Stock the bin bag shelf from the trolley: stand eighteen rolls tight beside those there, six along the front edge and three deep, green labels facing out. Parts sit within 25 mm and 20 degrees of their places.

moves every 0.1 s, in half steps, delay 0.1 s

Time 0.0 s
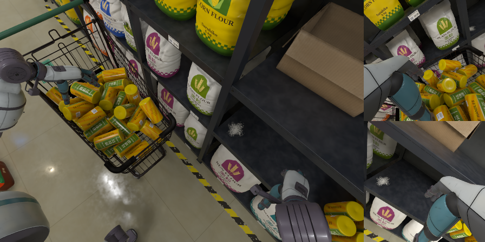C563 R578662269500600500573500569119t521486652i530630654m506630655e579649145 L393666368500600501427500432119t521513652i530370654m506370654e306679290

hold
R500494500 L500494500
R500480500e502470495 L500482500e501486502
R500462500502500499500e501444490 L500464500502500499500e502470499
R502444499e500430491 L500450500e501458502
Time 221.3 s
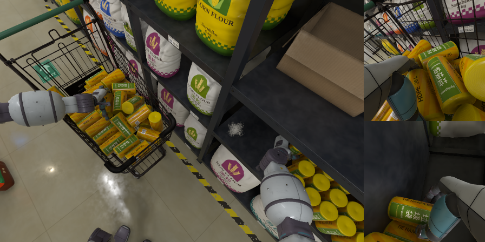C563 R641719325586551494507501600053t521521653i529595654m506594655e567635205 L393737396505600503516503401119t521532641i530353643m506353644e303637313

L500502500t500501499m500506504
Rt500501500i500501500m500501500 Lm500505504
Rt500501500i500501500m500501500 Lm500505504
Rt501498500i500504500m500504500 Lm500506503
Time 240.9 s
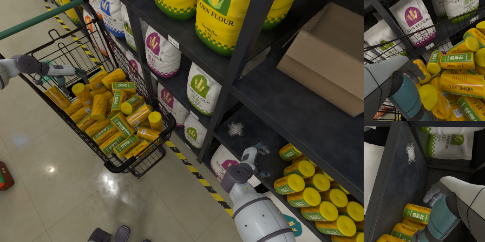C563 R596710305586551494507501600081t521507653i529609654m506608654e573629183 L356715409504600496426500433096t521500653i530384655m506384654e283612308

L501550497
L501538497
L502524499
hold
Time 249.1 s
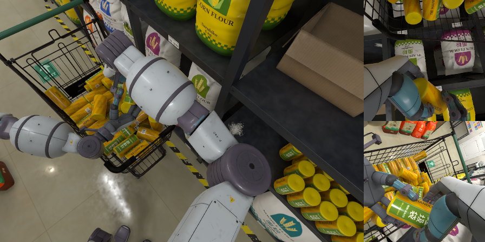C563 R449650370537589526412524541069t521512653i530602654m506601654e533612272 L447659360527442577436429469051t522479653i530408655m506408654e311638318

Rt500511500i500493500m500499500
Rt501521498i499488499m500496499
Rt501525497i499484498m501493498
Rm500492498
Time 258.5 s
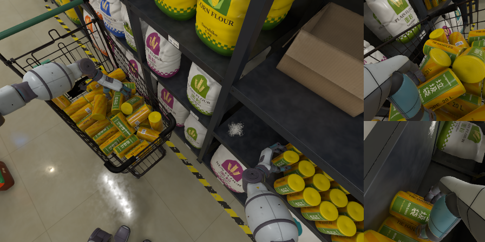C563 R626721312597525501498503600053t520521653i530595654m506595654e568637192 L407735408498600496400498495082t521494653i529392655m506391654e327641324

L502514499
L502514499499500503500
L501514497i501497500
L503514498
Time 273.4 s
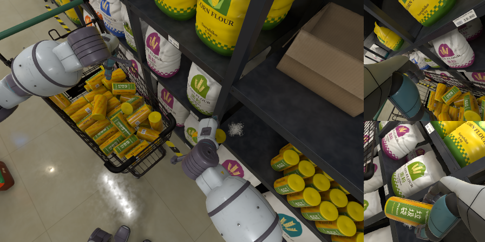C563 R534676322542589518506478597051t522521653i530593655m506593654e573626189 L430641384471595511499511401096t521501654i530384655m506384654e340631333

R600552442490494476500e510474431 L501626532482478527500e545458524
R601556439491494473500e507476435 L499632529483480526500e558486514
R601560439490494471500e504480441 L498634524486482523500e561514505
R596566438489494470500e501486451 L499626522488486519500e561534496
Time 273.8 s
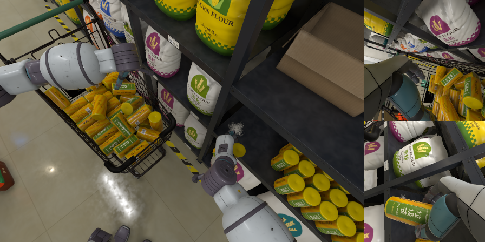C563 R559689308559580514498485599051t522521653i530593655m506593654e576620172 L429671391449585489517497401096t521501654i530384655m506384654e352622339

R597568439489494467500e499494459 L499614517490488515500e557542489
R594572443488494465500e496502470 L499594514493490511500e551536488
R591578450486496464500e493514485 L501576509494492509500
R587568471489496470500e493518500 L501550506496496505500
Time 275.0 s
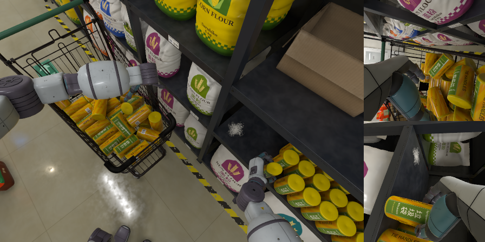C563 R602714298583555509489500599051t522521653i530593655m506593654e574624169 L428698395440576476528491404096t521501654i530384655m506384654e366630336

hold
R514498503495502499500 L481504500502502492500t500502500i500498500m500497500
R529500506492504498500 L460510499506504482500t500506500i500494500m500494500
R535498507492506498500 L443512499507506477500t500509500i500492500m500491500
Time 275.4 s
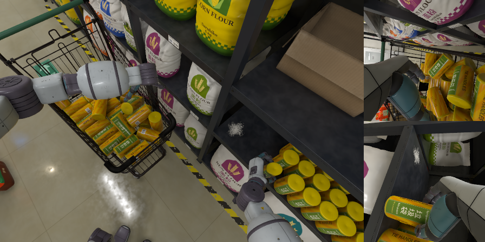C563 R603714298583555508490501599051t522521653i530593655m506593654e574624170 L427699395441578477527491404097t521501653i530383655m506383654e363630336

R533500504493506497500 L438514498507508473500t500510499i500493500m500489500
R528506504 L438514498507508473500t500510497i500490497m500489499
R519514500 L438516498509506472500t500510495i500490495m500489496
R509510499 L440514497509504472500t500511494i500488494m500489494e392492472
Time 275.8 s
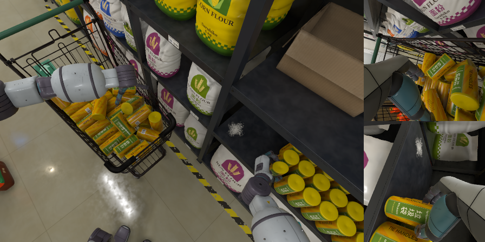C563 R610715299584554502493506600051t522521653i530593655m506593654e574625173 L415702395455588484520493402119t521513652i530373654m506371654e340632332

L438514498507504473500t500512493i500485491m500489493
L438516498507506473500t499512493i500489493m500489493
L437518501507506473500t499511494i500487490m500490493
L437516501507504473500t497507495
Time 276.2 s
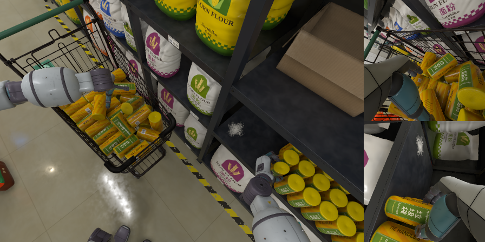C563 R611716299584554503493506600051t522521653i530593655m506592654e574625173 L402706394476597492514495401119t521529644i530359647m506356646e313629323

L438516498507504473500t501503497
L438516498507504470500i500498498
L437518501506504471500e415466453
L437518501506504471500e424462455
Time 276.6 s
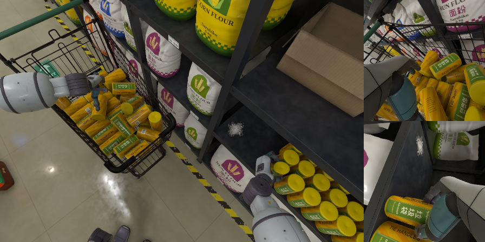C563 R611716299584554503493506600051t522521653i530593655m506592654e574625173 L391709394493600497510498401119t521533641i530351641m506351642e298626315

L442522500507502473500
L453536500504502476500
L469552500503502482500
L489562502
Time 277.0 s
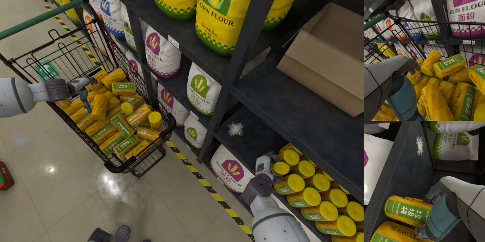C563 R611716299584554503493506600051t522521653i530593655m506592654e574625173 L380714394512599501508500400119t521533641i530351641m506351642e285620306

L505566501
L513566502502500499500
L510564501
L508554502e522526505
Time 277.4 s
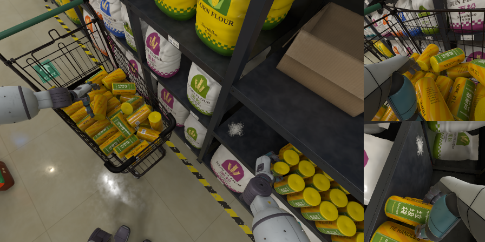C563 R611716299584554503493506600051t522521653i530593655m506592654e574625173 L380728394516599502507501400119t521533641i530351641m506351642e287627305

L507540500
L504520502
hold
hold
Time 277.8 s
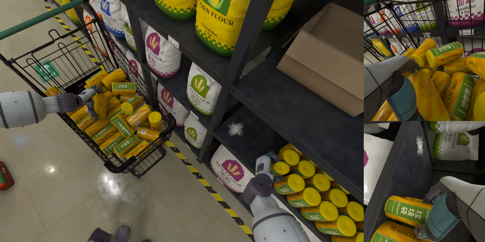C563 R611716299584554503493506600051t522521653i530593655m506592654e574625173 L381737394516599502507501400119t521533640i530351641m506351642e291631306

hold
Rt502518497i500488498m500495498 Lt501498501i500501501m500502501
Rt501506500i500496500m500498500 Lt501495503i500505504m500505504
Rt500499500i500501500m500501500 Lt501495503
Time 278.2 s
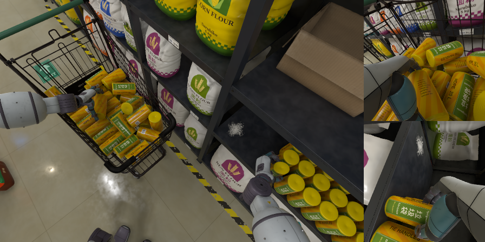C563 R611716299584554503493506600052t522520653i530594655m506592654e574625173 L381737394516599502507501400119t521532641i530353642m506353643e291631306

Lt500500501i500505504m500504504
Ri500501500m500501500 Lt500502498m500505503
Rt500501500m500501500 Li500501500m500505504
Rt500499500i500502500m500503500 Li500500499m500505503
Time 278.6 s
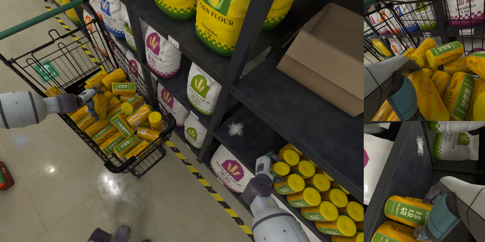C563 R611716299584554502493506600057t522517653i530596655m506594654e574625173 L381736395516599503507501400119t521531641i530356645m506358647e291631306

Rt500496500i500506500m500508500 Lm500505503
Rt500493500i500511500m500511500 Lt500504498m500506503
Rt500489500i500512500m500511500 Lt500501500m500501500
Rt500490499i500507500 Lt500495503i500503502m500501500
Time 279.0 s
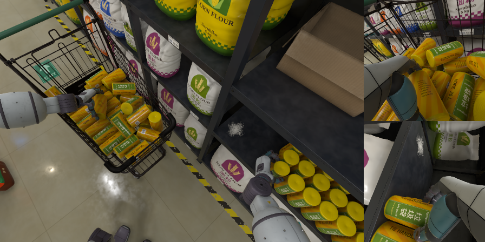C563 R611716299584554502493506600075t522511654i530606655m506605655e574625174 L381737395516599503507501400119t522528642i530356644m506363651e291631306

Rt499492499i500502500 Lt500489505i500506503m500503500
Rt499495499 Lt500487505i500508503m500505500
hold
Rt499499500 Lt500491504i499507503m500507502
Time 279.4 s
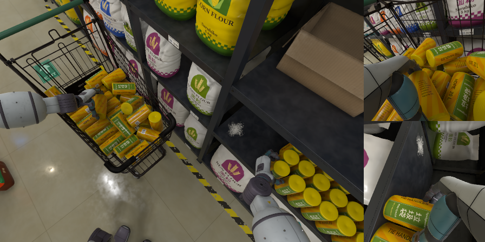C563 R611716299584554502493506600084t522504653i530609655m506608655e574625174 L381736394516599502507501400119t522522646i530360646m506364650e291631306

Rt499501500 Lt500493503
hold
Rt499502501 Lt500492503i500506503m500506502
Rt500503501 Li500507503m500506502
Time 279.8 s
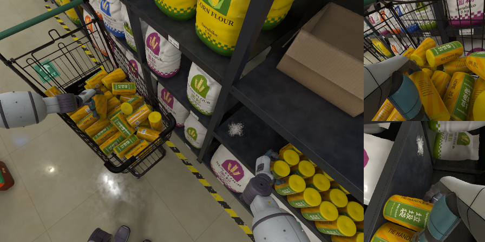C563 R611716299584554502493506600084t521504653i530609655m506608655e574625174 L381736394516599502507501400119t522518648i530362647m506367652e291631306

hold
Rt500503500
hold
Rt500501500 Lt499495501i500508503m500507502
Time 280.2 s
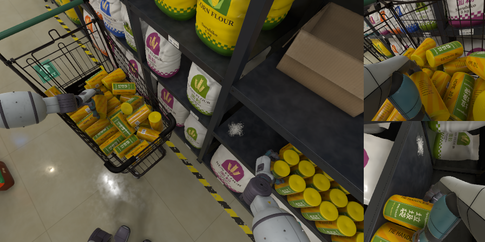C563 R611716299584554502493506600080t521508653i530609655m506608655e574625173 L381736394516599502507501400119t522515649i530364648m506369653e291631306

hold
hold
Lt499494502i500507504m500507502
R497498499 L500498500
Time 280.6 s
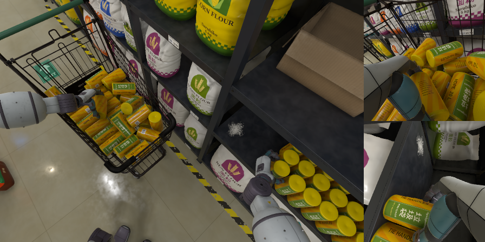C563 R611716299584554502493506600080t521508653i530609655m506608655e574625173 L381736394516599503507501400119t522514650i530367650m506371654e291631306

R481490500 L498482501
R461480498 L497460499t499493502i500508503
R434468495e505486492 L496426500
R413460494 L493402500502502503500t500492502i500506502m500506501
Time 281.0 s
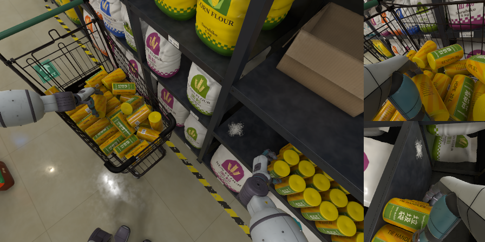C563 R603712299584554503493506600080t521508654i530609655m506608655e575624172 L380728395516599503507502400119t521513650i530369652m506373655e288627305

R394454499498502504500 L499404498515512517500
R385452506496504509500 L507420496528520530500
R387448533495506519500e502502538 L513438494534524538500
R395444559492508528500e503502566 L516444495537524538500
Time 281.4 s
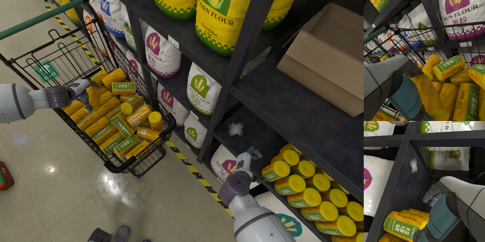C563 R580702300580560500494507600080t521508654i530609655m506608655e575623175 L380710394499598519493519402119t521512651i530370652m506374656e284621305

R400440574489508532500e499504583 L525448492537526538500e508500509
R398440575488508535500e494506590 L534450487535524539500e513506511
R398436575490510534500e491506597 L540450481535524539500e519512512
R399438573490510534500e487506602 L542452477535524539500e521516511
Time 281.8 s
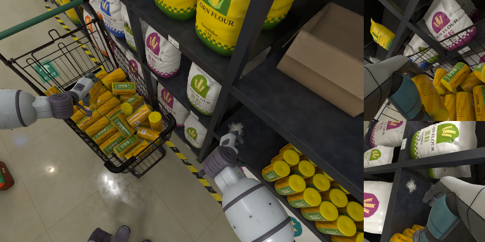C563 R558690315563577491498514599080t521508654i530609655m506608655e574624193 L386699393478586546468539414119t522512651i530370652m506375656e287622307

R399440573490510534500e481506605 L547452477537522538500e524520513
R400440574490510534500e475504606 L551450476538522540500
R401440572487508533500e469502607 L554454474536522541500
R401442572487508533500e465500608 L560456471536522541500
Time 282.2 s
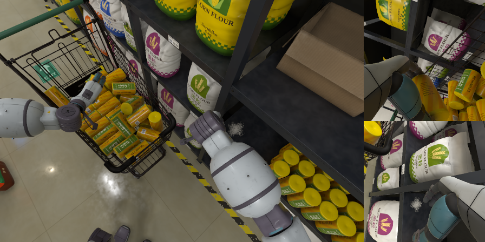C563 R538679328545588482500520598080t521508654i530609655m506608654e570625210 L395689389467565569445546430119t522512651i530370653m506375656e290626309

R402442573489510532500e459498606 L563454469538520540500
R401442572489510532500e454498605 L566454467538520540500
R402440571489510532500e447494602 L571454467538520540500
R402444571488510531500e443494600 L574456467538520540500
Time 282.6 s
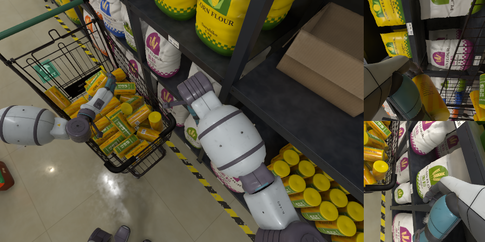C563 R516667343521593471500530596080t521508654i530609655m506608654e562625233 L408677384464532588422542453118t522512651i530370653m506375656e298630313

R402444571488510531500e438492598 L579454464538518540500
R402446571488510531500e435490593 L582458462538518540500
R402444571488510531500e430486589 L590454460538518540500
R402444571488510531500e425484585 L594456458538518540500
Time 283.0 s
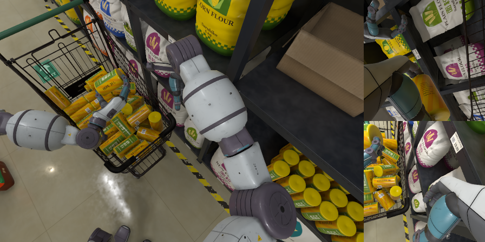C563 R491653359495591460499540592080t521508654i530609655m506608654e544622258 L428665375474492596406524477118t523512651i530370653m506375656e310635319

R401450569488510531500e421482583 L590460460535516535500
R406448569487510529500 L582464465530512531500
R413454562488510526500e434466565 L567470471523510523500
R424460553490508522500e449456552 L548478478518508517500
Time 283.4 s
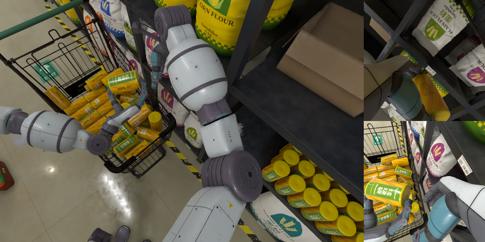C563 R469642373473583451496549587080t521508654i530609655m506608654e528616275 L447656367488466593401505489118t523511651i530370653m506375656e320636323

R442468540494506518500e459468536 L525488487509506511500t498493502m500505500
R457474529497506514500e464482526
R477488516498504508500 L499500498500500500500
hold
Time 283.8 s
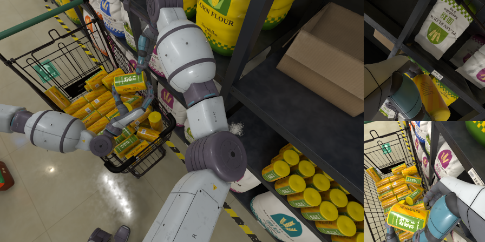C563 R459636379463577449493553585080t521508654i530609655m506608655e521611281 L450655366492462592400500492119t522512651i530370653m506375656e322636324

hold
hold
Lt498489503i499508503m500512500
R499500498 Lt498486504i499511504
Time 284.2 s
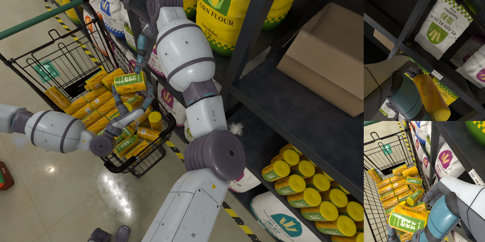C563 R459636380462577449493553585080t521508654i530609655m506608655e520611281 L450655366492462592400501491118t522512651i530370653m506375656e322636324

R495508496i500501500
R489524493498502501500t500504500i500498500m500498500
R483538487497504502500t500500499i500500499m500499500
R480544482497504502500t500502500i500499500m500499500
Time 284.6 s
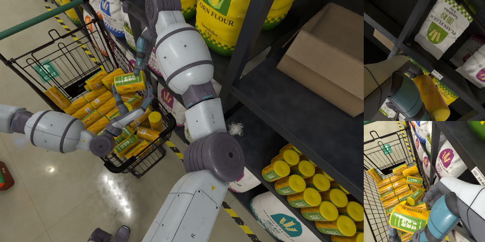C563 R458640378462577449494553584078t521509654i530608655m506608655e520613281 L450655366492462592400501491118t521513652i530371654m506378656e322636324

R479546477t500499500 Lm500508500
R477544474 L500498500
R480536475i500499500
R483528480
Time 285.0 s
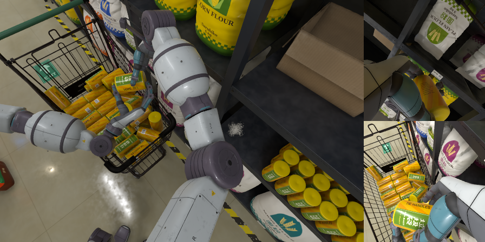C563 R453649374460576449495554584078t521509653i530608655m506607655e521621278 L450655366492462592400501491116t521511652i530372654m506378656e322636324

R490518487
hold
R499500498
hold
hold
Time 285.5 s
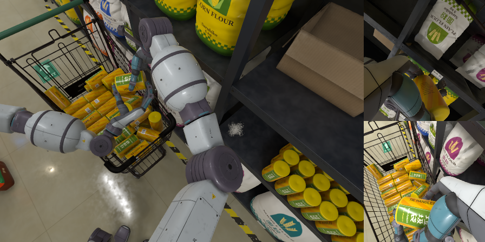C563 R451652371460576449495554584078t521509653i530607655m506607655e521624276 L450654366492462592400501491115t521511653i530372654m506378656e322636324

Rt500503500i500497500m500496500
Rt500505500i500495500m500495500
Rm500495500
Rt500504500i500495500m500495500
R500500500t500499500i501500500m500495500
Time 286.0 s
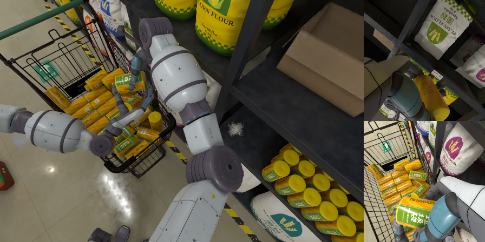C563 R451652371460576448495554584070t521512653i530603655m506602655e521624276 L450655366492462592400501491115t521511653i530372654m506378656e322636324

Rm500495500
Ri500501500m500495500 Lt500487504i500509503
Rt500506500i499497500m500499500
Rt501516499i499491499m500497499
Rt501525497i500485498m500495498
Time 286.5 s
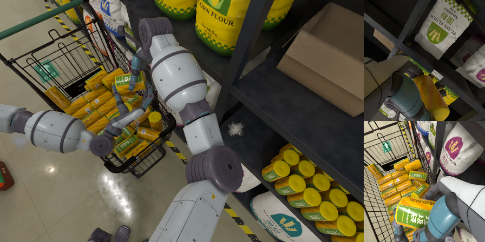C563 R451652371460576448495554584066t521513653i530601654m506598655e521624276 L450655366492462592400501491115t522510653i530371654m506378656e322636324

Rt501524497i500485498m500493498
Rt502525497i500483499m500491499
Rm500492499
Rt501524497
Rt501525497m500495499
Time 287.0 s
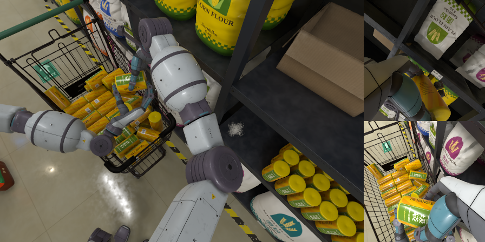C563 R451652371460576448495554584061t522515653i530599655m506594654e521624276 L450655366492462592400501491116t523510653i531371654m506376656e322636324

R504500502 Lt499494502i499505501m500505500
R505500504 L500498496t499500500i499500500m500501500
Lt499500500i499500500m500501500
L499500494i499501500m500502500
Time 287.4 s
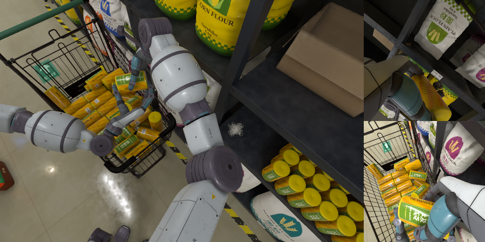C563 R451652371460576448495554584056t524518653i530597655m506592654e521624276 L450655366492462592400500491119t523515651i532367653m506372655e322636324

Rt497521496 Lt500497501i499502501
L498500497t500497501i498502501m501504501
Rt495519496 Lt501500500i498499498m501502500
R507498503 Lt499505497i497495495m501497497
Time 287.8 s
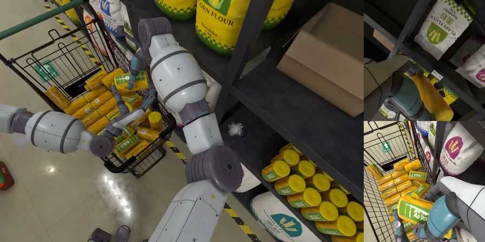C563 R451652371460576449495554584053t526521653i530597655m506592654e521624276 L450655365492462592400500491119t523516651i533365652m505368655e322636324

Rt494517497i500486498 L498500497t498509494i496493492m501494494
Lt497513492i496489489m501492492
Rt495522496i500480497m501490499 L498500497t500511493i497488487m500488489
Lt498510494i498486485m500487487
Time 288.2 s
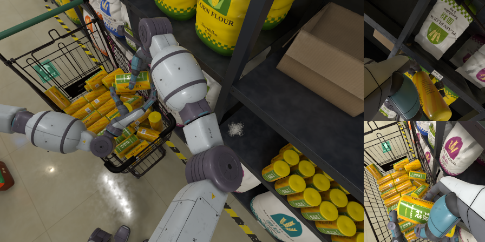C563 R451652372460576449495554584052t522522653i530597655m506593654e521624276 L450654365491462592400501491119t521526645i529354641m506357647e322636324

L498502497t500507495i500491492m500488487
Rt502523496i499484497m500489497 Li502498501m500494494
Li502503506m499501502
L501500497i501505507m499504506
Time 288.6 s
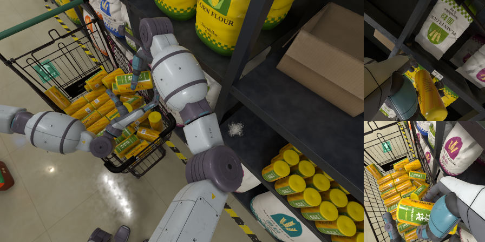C563 R452652372460576448495554584050t518522653i530593655m506592655e521624276 L450655365492461592400501491119t521535639i529344633m506345634e322636324

Lt500501500i500504505
Rt504523496 Li500503503
R504490507 L500506488
R512476521 L502514468
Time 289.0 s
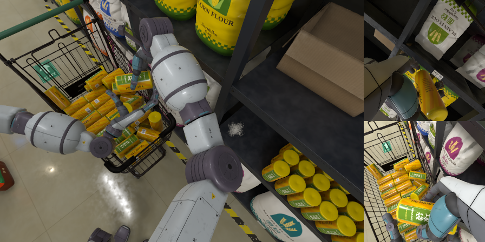C563 R452652372460576448495554584050t519522653i530593655m506592655e521624276 L450655364492462592400501491119t521536639i530348639m505348640e322636324

R524456537 L505516446498502501500
R534436552 L507512430493506504500e506514494
R548434553502500496500 L506482445484510508500e486480504
R564446541504498491500 L503434486469518514500e456428517
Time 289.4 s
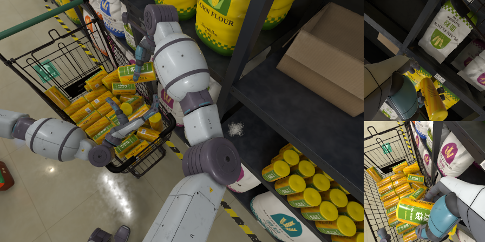C563 R458642381460576448495554584050t520522653i530593655m506591655e517613282 L451658352495465594400498494119t521536639i530349639m505349640e322638323

R577480507509496483500 L501406518459524518500e432388522
R584528465511496475500 L500410528457528521500e430372519
R587558438513494471500e589530435 L503428528457528521500e436376510
R587560431513494471500e589528427 L503444528459528520500e444382504
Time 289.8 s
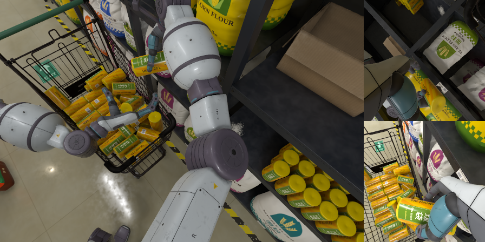C563 R472640381470582451499550586050t520522653i530593655m506591654e523610280 L452644355512489599401487511119t521536639i530349639m505349640e312620326

R580556435511494472500e579524429 L499460526460528519500e455390499
R572558438510494473500e567524434 L495478522463526520500
R566554444510496473500t504524496m501491498e559520436 L493488519466524521500
R562544451509496476500e549512442 L494494513467522520500
